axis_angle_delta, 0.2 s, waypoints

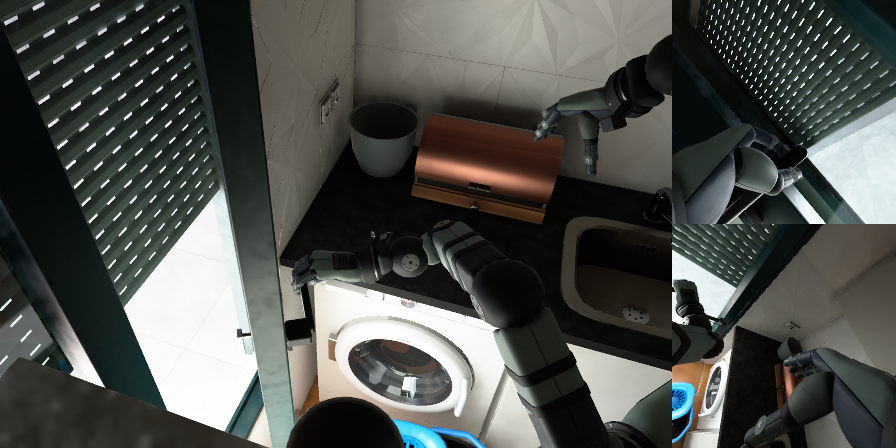R 406 41 1498, 0 0 -100, 100 0 0, 81, tips 13 -10 103, 18 89 104, 3 90 105, -11 90 102. L 594 395 1219, 37 54 -75, -22 -74 -64, 4, tips 13 -30 104, 18 -47 104, 3 -45 105, -11 -46 102. Camera -3 659 1969, 64 -36 -68, -49 -87 0

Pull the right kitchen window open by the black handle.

right position: -0.1 -0.1 0.0; rotation: -1.00 0.07 -0.02 0.1
left position: -0.7 -3.5 0.5; rotation: 0.07 -0.03 1.00 6.0; gripper: 0.0; thumb: 0.5 -2.9 -1.5; index: -0.1 1.3 -0.6; middle: 0.0 0.7 -0.3; ring: 0.1 0.5 -0.2
